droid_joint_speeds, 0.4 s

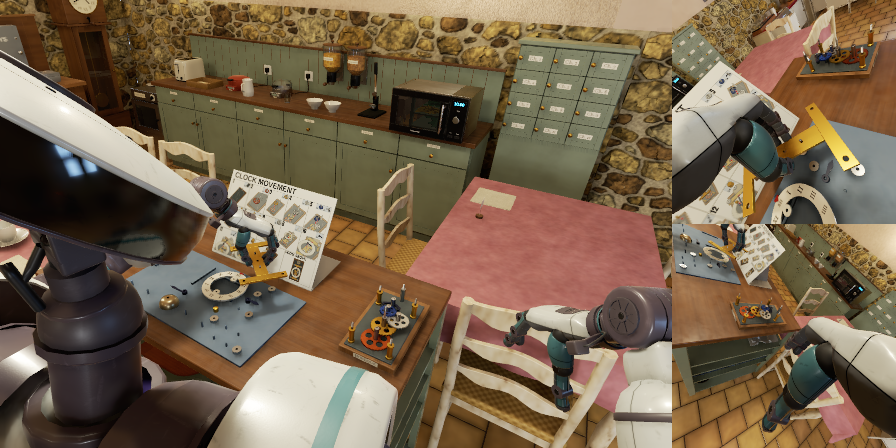R joints 10 55 26 124 75 -89 -10, 496 -455 251, -1 -1 -100, 87 50 -1, 119, tips 21 -14 152, 30 130 154, 6 130 155. L joints 57 41 -34 88 70 -74 -25, 767 250 137, 0 1 -100, -64 77 1, 28, tips 21 -33 153, 33 -81 155, 9 -82 154. Torso joints 542. Base. Camera -108 -245 837, 83 25 -50, 30 -95 3

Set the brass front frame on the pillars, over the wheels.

[0.00, 0.00, 0.00, 0.00, 0.00, 0.00, 0.00, 0.00, 0.000, 0.000, 0.000, 0.000, 0.000, 0.000, 0.000, 0.000, 0.000, 0.12, -0.26, -0.19, 0.00, 0.07, -0.09, -0.23, 0.89, 0.000, 0.000, 0.000, 0.000, 0.000, 0.000, 0.000, 0.000, 0.000, 0.000, 0.000, 0.000, 0.000]
